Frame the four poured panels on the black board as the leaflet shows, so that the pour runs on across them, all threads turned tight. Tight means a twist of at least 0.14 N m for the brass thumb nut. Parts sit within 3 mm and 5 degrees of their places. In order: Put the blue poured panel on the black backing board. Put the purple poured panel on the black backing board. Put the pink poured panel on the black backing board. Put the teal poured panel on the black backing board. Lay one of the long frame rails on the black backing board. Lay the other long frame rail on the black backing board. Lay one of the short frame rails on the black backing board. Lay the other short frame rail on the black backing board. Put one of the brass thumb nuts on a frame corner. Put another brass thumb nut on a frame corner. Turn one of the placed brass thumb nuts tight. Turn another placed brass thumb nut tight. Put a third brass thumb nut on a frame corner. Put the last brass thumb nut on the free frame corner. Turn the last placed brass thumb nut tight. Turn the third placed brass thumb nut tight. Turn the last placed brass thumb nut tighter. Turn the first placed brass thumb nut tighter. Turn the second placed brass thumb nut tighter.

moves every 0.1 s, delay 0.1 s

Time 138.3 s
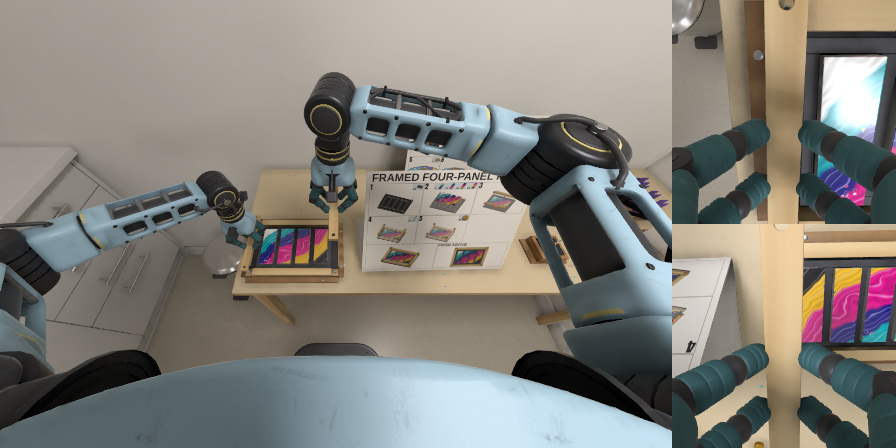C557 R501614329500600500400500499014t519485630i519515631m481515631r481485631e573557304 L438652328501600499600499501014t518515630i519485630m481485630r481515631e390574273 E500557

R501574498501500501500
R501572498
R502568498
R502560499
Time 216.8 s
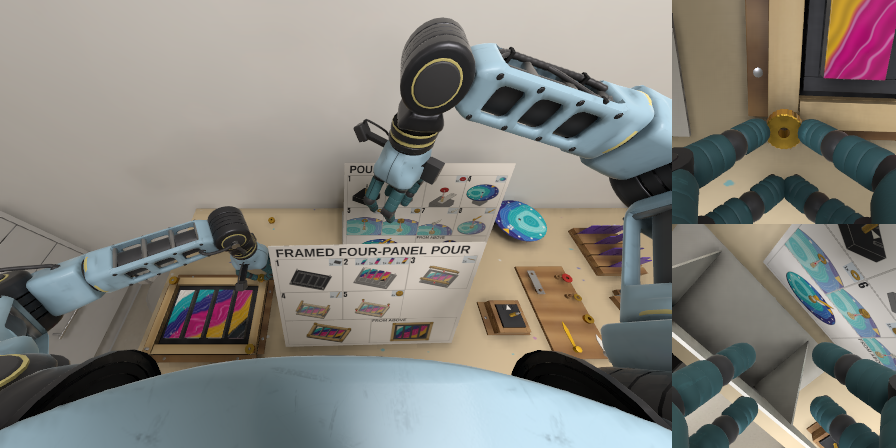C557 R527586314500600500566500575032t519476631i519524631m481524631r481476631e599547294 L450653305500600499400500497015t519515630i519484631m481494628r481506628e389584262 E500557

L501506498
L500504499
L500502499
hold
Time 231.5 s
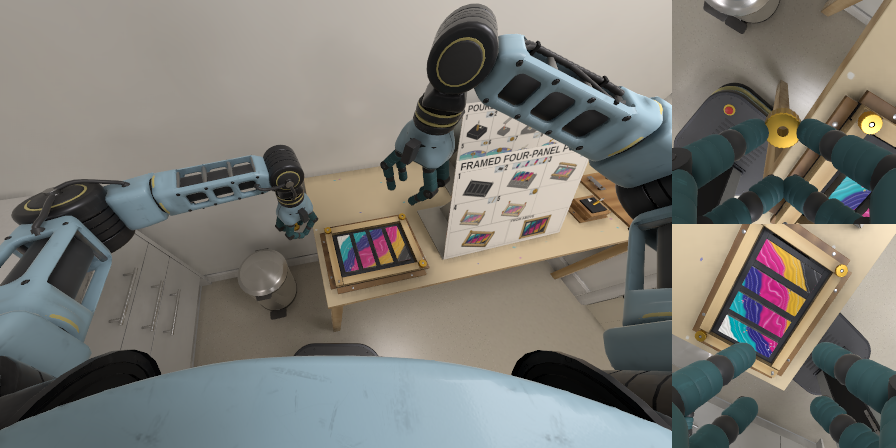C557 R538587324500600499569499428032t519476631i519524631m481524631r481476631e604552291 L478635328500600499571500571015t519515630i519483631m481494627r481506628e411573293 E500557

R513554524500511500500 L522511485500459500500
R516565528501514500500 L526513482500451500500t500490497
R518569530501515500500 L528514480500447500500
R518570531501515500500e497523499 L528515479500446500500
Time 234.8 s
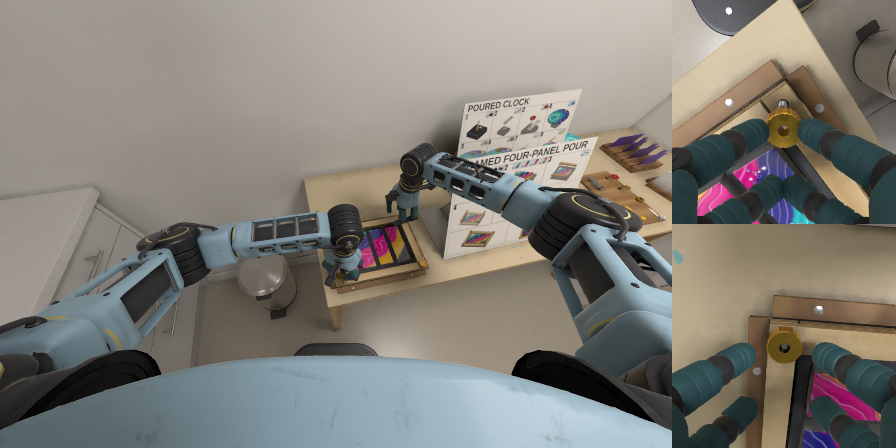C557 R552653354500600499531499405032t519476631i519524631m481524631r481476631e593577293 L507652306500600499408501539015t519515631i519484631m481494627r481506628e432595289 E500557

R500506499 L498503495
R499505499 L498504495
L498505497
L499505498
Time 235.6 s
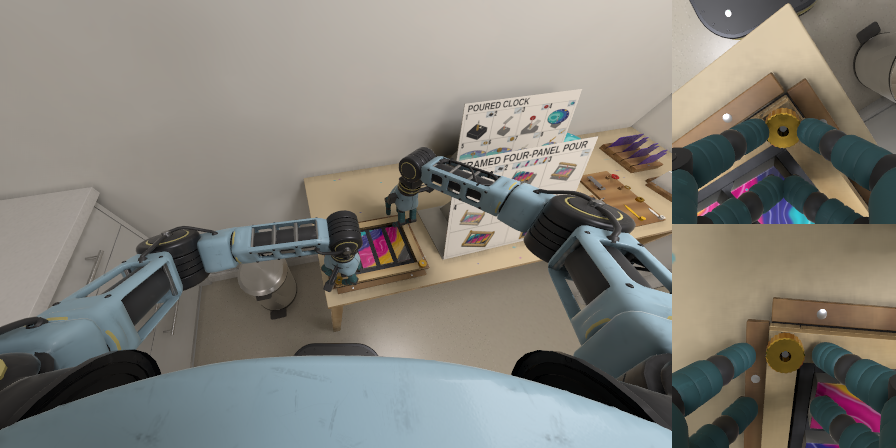C557 R552655354500600499531499405032t519476631i519524631m481524631r481476631e593578293 L506655305500600499408501539015t519515631i519484631m481494627r481506628e431596288 E500557

L503500497501523500500
L506500495501547499500
L507500492500564499500
L506499490500569499500
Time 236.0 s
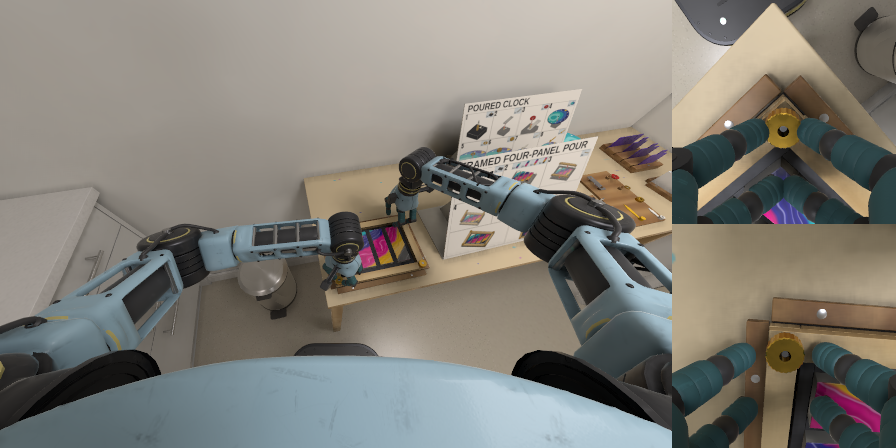C557 R552655354500600499531499405032t519476631i519524631m481524631r481476631e593578293 L508655304500600500425501567015t519515631i519484631m481494627r481506628e433593290 E500557

L504499489500570500500
L502499488501571500500
L499500488500570500500
L497500488500570499500t499490496i501518492
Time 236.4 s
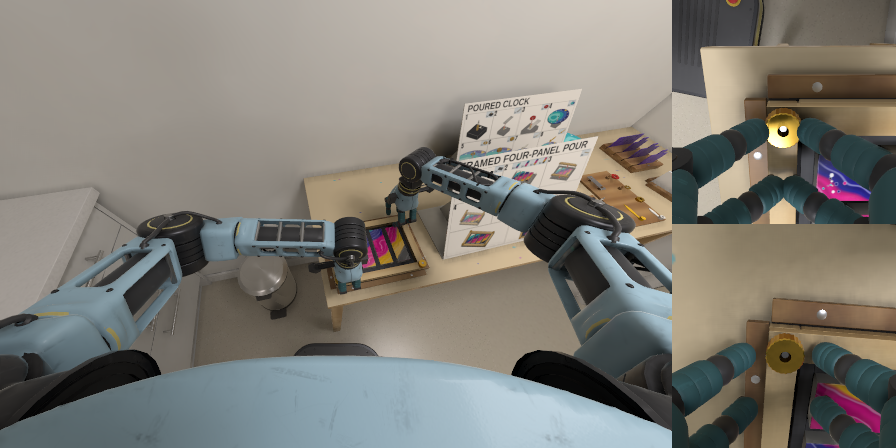C557 R552655354500600499531499405032t519476631i519524631m481524631r481476631e593578293 L509655300500600500501500600015t519515631i519484631m481494627r481506628e434588294 E500557

L494500489500570499500i501517492
L492500490500570499500i501518492
L491500492500570500500i501517493
L490499494500570500500
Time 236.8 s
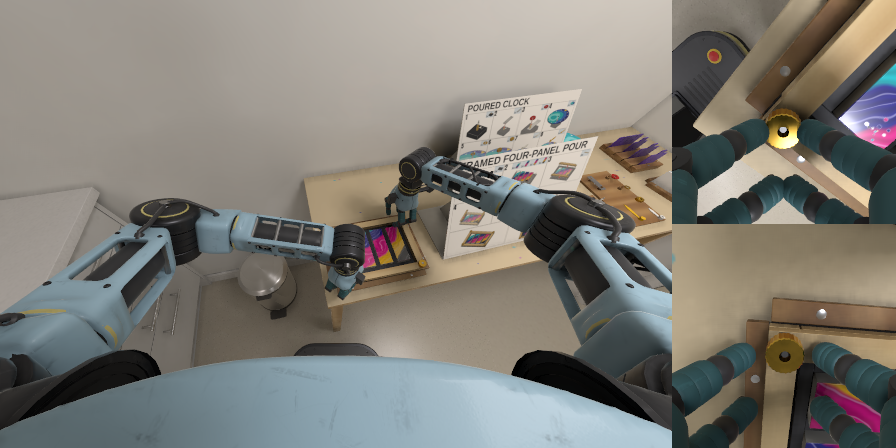C557 R552655354500600499531499405032t519476631i519524631m481524631r481476631e593578293 L508655297501600500575500566015t518515631i519484630m481494627r481506628e432582297 E500557

L488499496500571500500
L488499498500571500500e495478508
L488500501500570500500e496479507
L489500503500570500500e496480506
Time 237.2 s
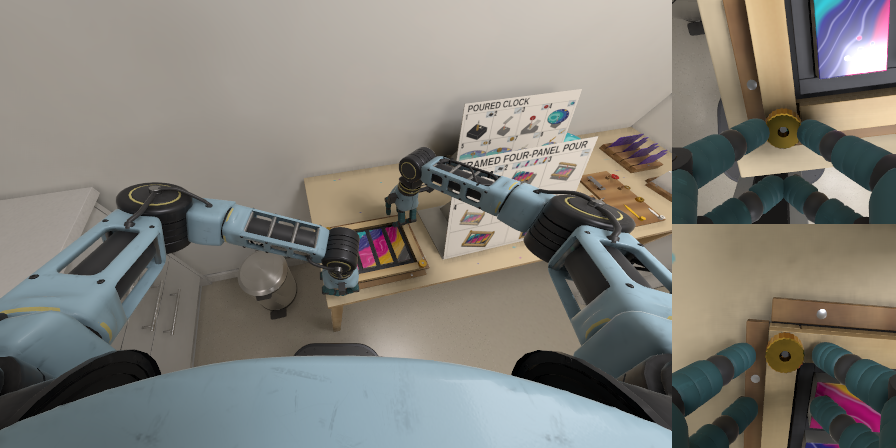C557 R552655354500600499531499405032t519476631i519524631m481524631r481476631e593578293 L504655296500600500599500487015t518515631i519484631m481494627r481506628e431575300 E500557

L490500505500570499500e497481505
L491500507500570499500
L493500509500570499500
L495500510500570500500
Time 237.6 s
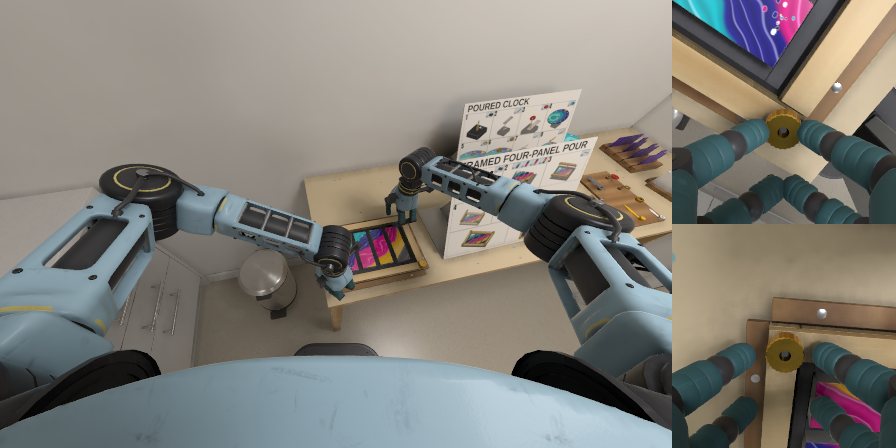C557 R552655354500600499531499405032t519476631i519524631m481524631r481476631e593578293 L500655298501600499547499412015t518515631i519484631m481494627r481506628e430569301 E500557

L498499511501570500500
L500499511501570500500
L502500510501570500500
L504500509500570500500
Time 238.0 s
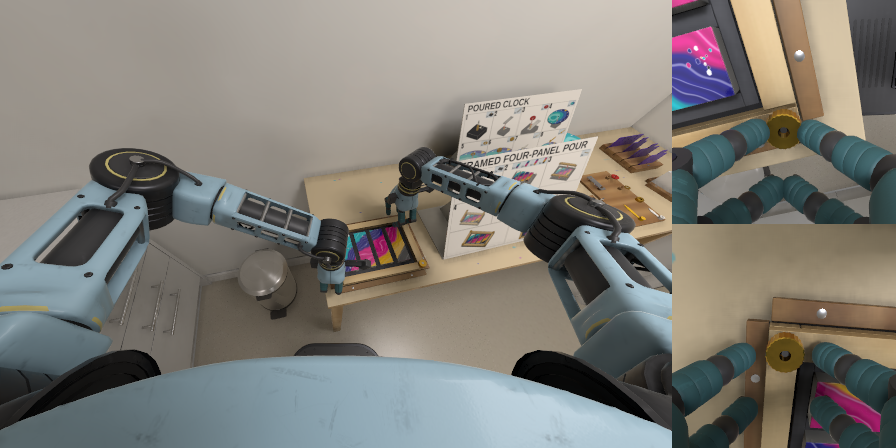C557 R552655354500600499531499405032t519476631i519524631m481524631r481476631e593578293 L500655301500600499475500403015t518515631i519484630m481494627r481506628e432564303 E500557

L507500508500571500500
L508500506500567499500
L506499503501547499500
L503499501
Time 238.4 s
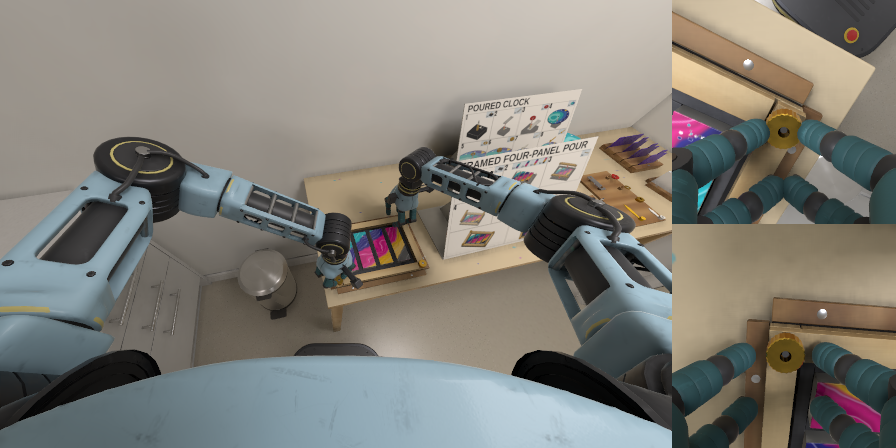C557 R552655354500600499531499405032t519476631i519524631m481524631r481476631e593578293 L502655304501600499409500458015t518515631i519484631m481494627r481506628e436562303 E500557

hold
L500500499500502500500
hold
L499500499500500500500
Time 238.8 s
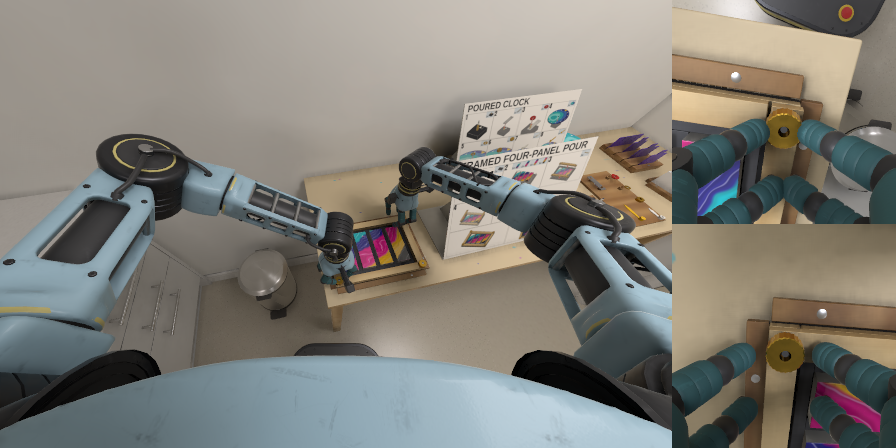C557 R552655354500600499531499405032t519476631i519524631m481524631r481476631e593578293 L503655305500600499407500464015t518515631i519484631m481494627r481506628e436561303 E500557

Lt500492497i500513495m500504498r500496498
Lt500497499i500504498m500501499r500498499
L499499499500499500500t500501500i500499500m500499500r500501500
Lt500503500i500497500m500497500r500503500
L499500499500495500500t500505500i500496500m500495500r500505500
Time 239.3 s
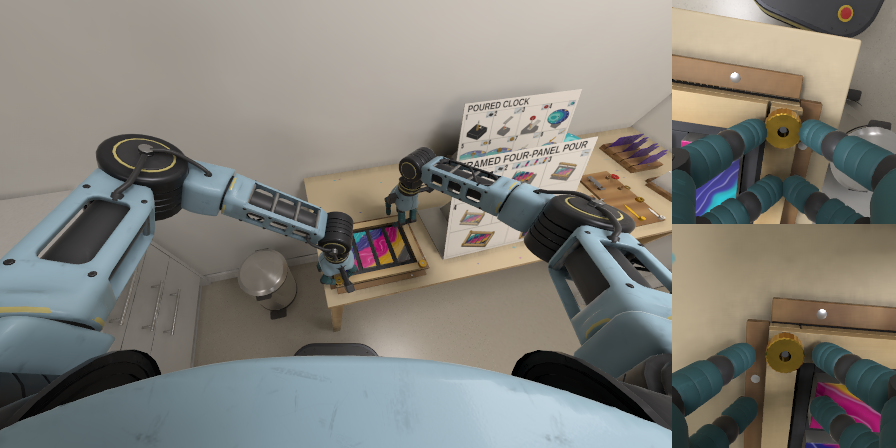C557 R552655354500600499531499405032t519476631i519524631m481524631r481476631e593578293 L503655305500600499407500463019t518517631i519482631m481492628r481507628e436561303 E500557

L496500497500475500500t500506500i500494500m500490502r500511502
L493500495500453500500t500504500i500497500m500490503r500511503
L492499492500437500500m500491502r500509502
L493499490500431500500m500494502r500506502
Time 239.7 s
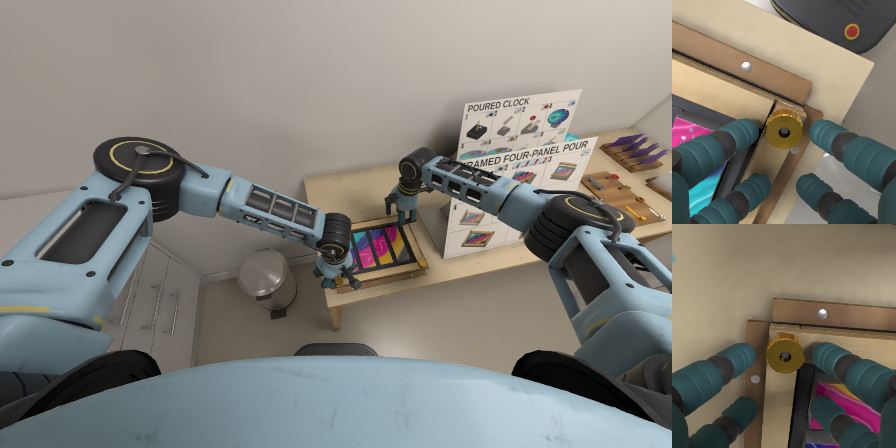C557 R552655354500600499531499405032t519476631i519524631m481524631r481476631e593578293 L501655303501600500432500427029t518522631i519477631m481482630r481518630e434563303 E500557

L495500488500429500500
L497500488500429501500e493511497
L500500488499429500500e495511497
L501500489499429500500m500499500r500501500
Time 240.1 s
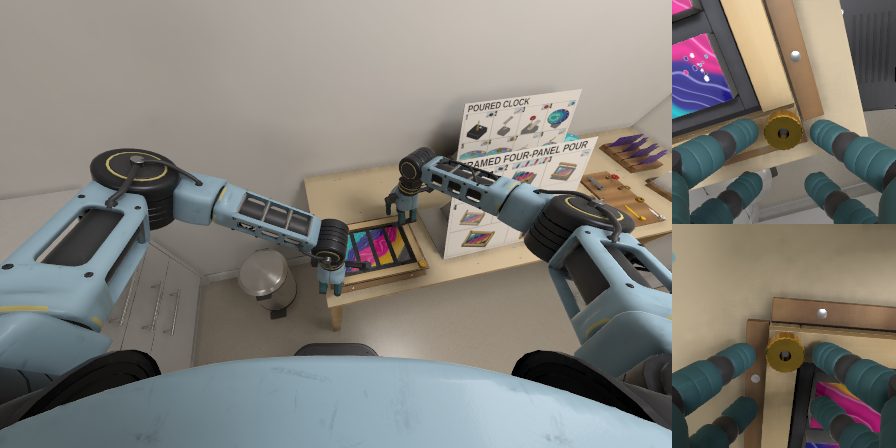C557 R552655354500600499531499405032t519476631i519524631m481524631r481476631e593578293 L500655299500600499521499402029t518522631i519477631m481479631r481521631e431567302 E500557

L504499489500429500500
L506499490500429501500
L508499491500429500500
L509500493500429500500
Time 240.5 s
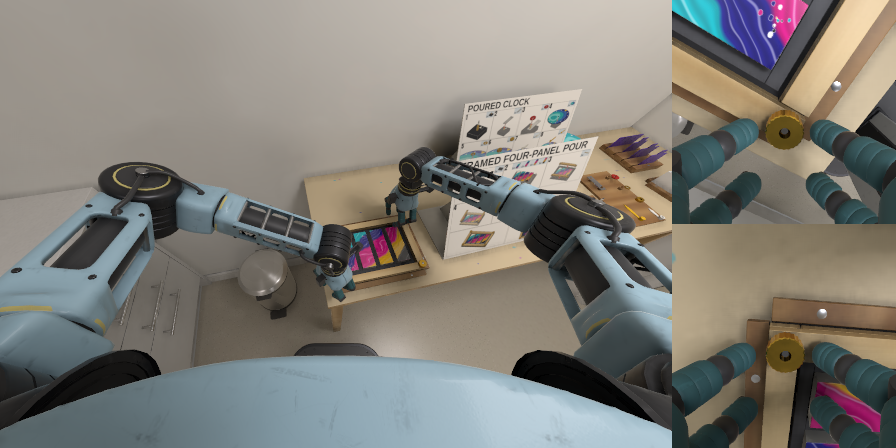C557 R552655354500600499531499405032t519476631i519524631m481524631r481476631e593578293 L502655296500600499588499452029t518523631i519477631m481478631r481522631e431572300 E500557

L510500496500429500500
L511500498500429500500
L511500501500429500500
L510500503500429500500
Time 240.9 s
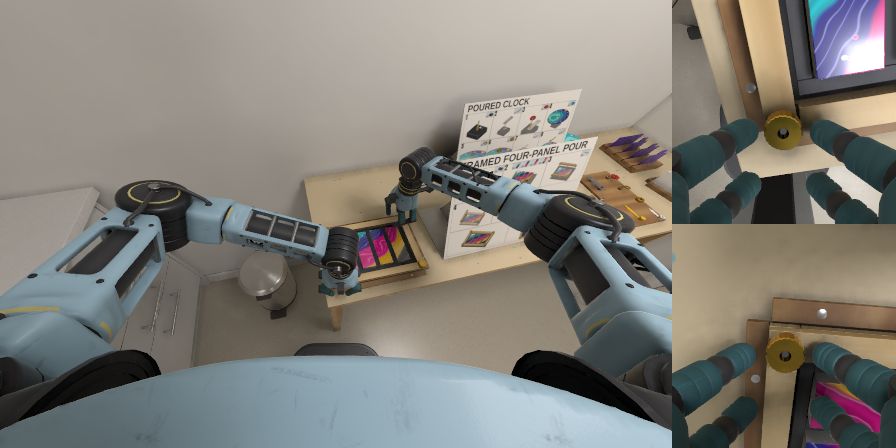C557 R552655354500600499531499405032t519476631i519524631m481524631r481476631e593578293 L506655296500600499597500525029t518523631i519477631m481478631r481522631e432579298 E500557

L509500505500429500500
L507499507500429500500
L505499508500429501500
L503500509500429500500e502514493
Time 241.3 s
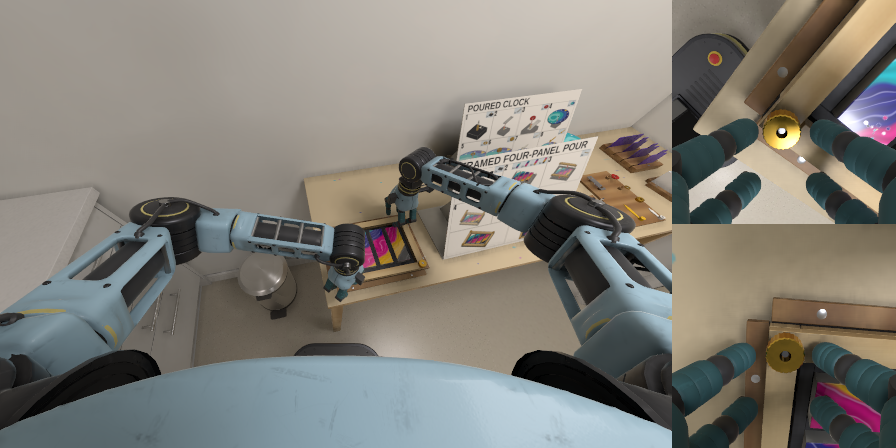C557 R552655354500600499531499405032t519476631i519524631m481524631r481476631e593578293 L509655299500600499534501594029t518522631i519477631m481478631r481522631e433586295 E500557

L501500510500429500500
L498500510500429500500
L496499510500429500500
L494500509500429500500
